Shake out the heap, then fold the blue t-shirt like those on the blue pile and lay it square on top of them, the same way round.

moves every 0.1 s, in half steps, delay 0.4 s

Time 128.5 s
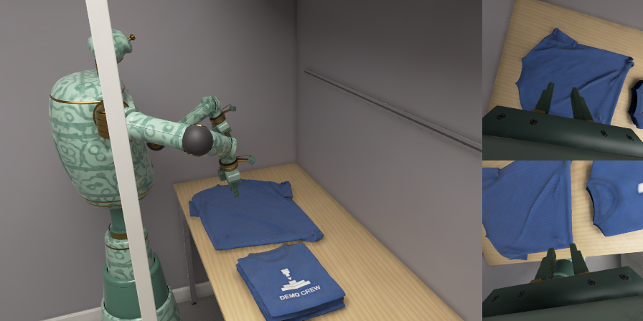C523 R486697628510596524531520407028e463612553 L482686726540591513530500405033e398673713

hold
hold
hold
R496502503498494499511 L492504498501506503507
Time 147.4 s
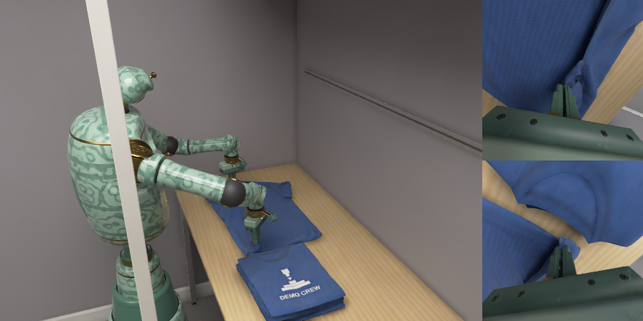C523 R504751622500600499450499413003e484661562 L479744730499600500413499450002e407689733

R505518503500530500500 L512536504
R504512502501522498500 L506526501501496498500
R500506500 L502514501
R498500499500504500500
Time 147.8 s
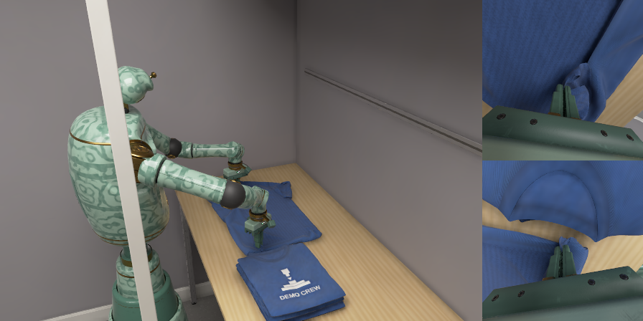C523 R506756622500600500428499430003e484664565 L483753731499600500416499446002e411690729

hold
hold
hold
R494488495
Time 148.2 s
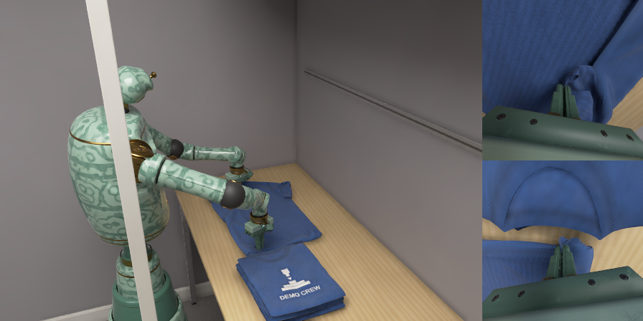C523 R507758622500600500422500438003e484665566 L484757732500600500416500445002e413690727

R487474491500502500500
R476462481500506500500
R465456476500508500500
R456460471500508500500
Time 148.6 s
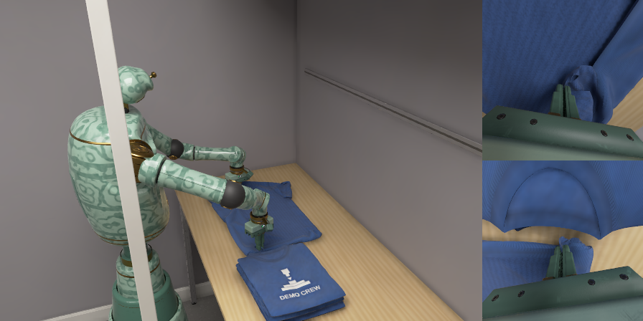C523 R506757622500600500421500438003e484664565 L484757732500600500416500445002e412690727

R450470466499510502500
R445482463499510502500
R446490466499508502500
R459496475497506501500
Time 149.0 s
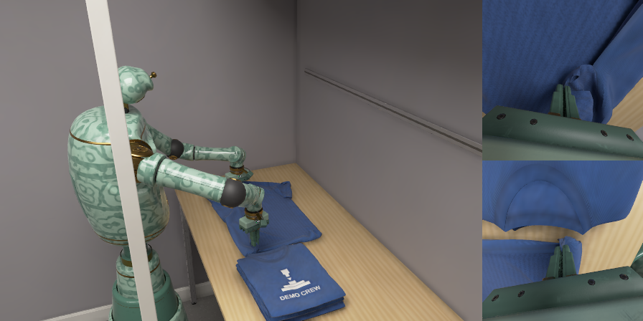C523 R500748618501600500419501442003e484658556 L484757732500600500416500445002e412690727

R476498486
R476500503501502503500e489524486
R470502514504500502500e461584471
R481500497502502501500e430624453
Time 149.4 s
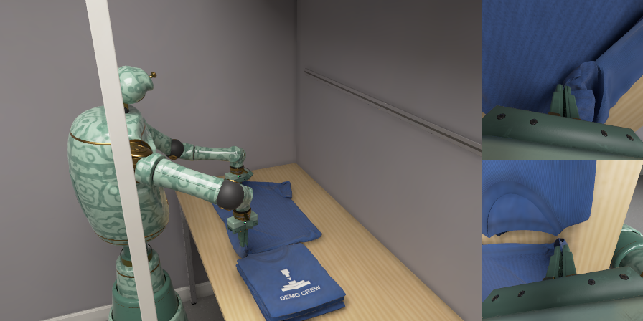C523 R490746611500600500416500446003e483656549 L484757732500600500416500445002e412690727

R491496491501502498500e413634465
R490498493500502496500e400634490
R486506479497506496500e385628502
R472520466496512498500e381606505
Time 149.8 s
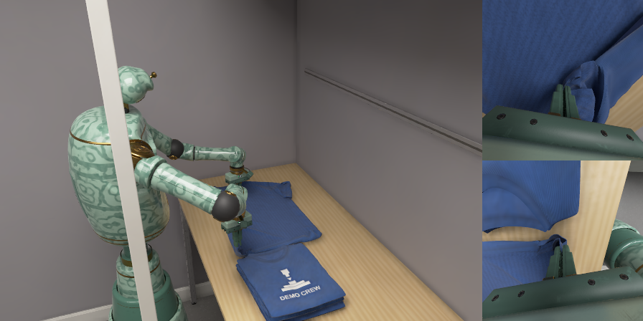C523 R485746612499600501415499447003e475671543 L484757732500600500416500445002e412690727

R459532466496512498500e402570499
R462532478498510499500e437536495
R474526489498506499500
R487514495
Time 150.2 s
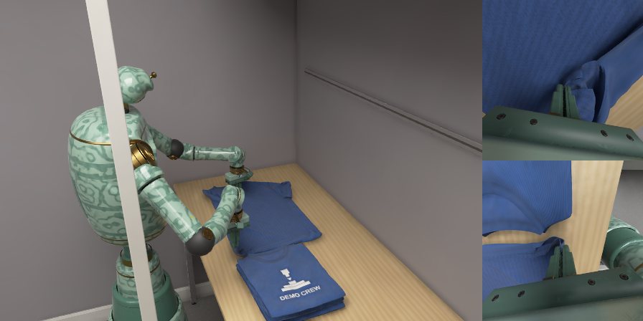C523 R482746609500600501413500450003e459691541 L484757732500600500416500445002e412690727

L499500502
hold
hold
hold
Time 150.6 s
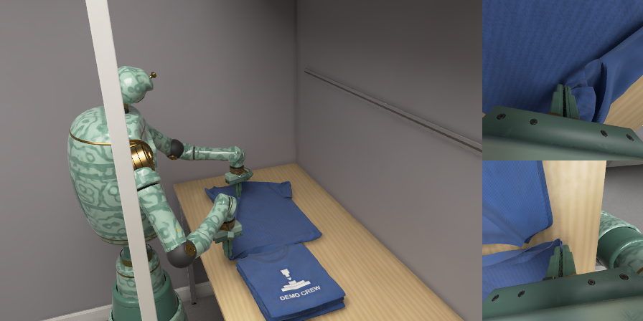C523 R476752605500600500411500455003e443701540 L484757731500600500416500445002e412690727

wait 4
R509492505499496502500 L499500502
R521486511499492502500 L501502503
R534482517500486500500 L501504503
R545482523500482500500 L501506503
R550486525502480501500 L501506503
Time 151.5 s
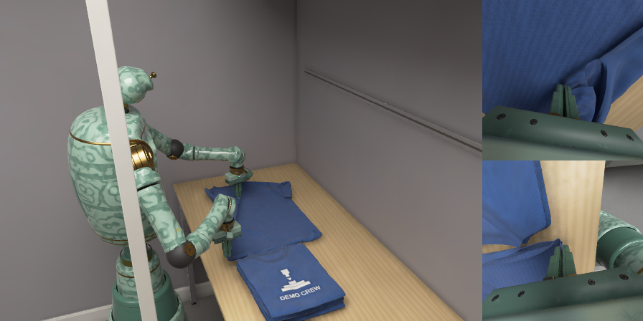C523 R475752605500600500411500455003e444701540 L484757731500600500416500445002e412690727

R552492526502478501500 L501506503
R552500526500480500500 L501506503
R552506526501482498500 L501506503
R550514525501482498500 L501506503
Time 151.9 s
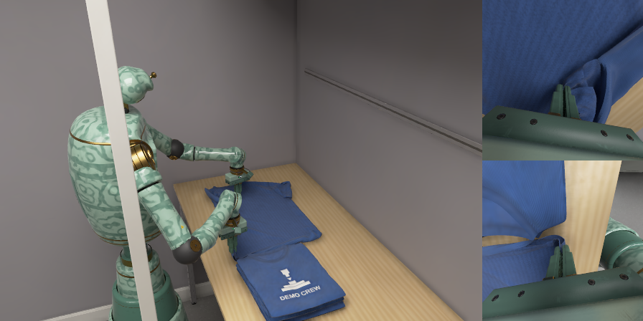C523 R483749609500600500416499446003e451699546 L484758732500600500416500445002e413690727

R546520524501484498500 L501506503
R535520520501488498500
R524516514501490498500 L500502500
R512508506
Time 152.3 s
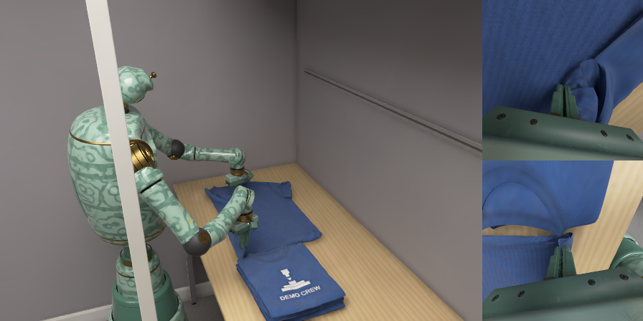C523 R495750614499600500425499434003e457698555 L484759733500600500416500445002e414690726

R504502502
hold
hold
hold
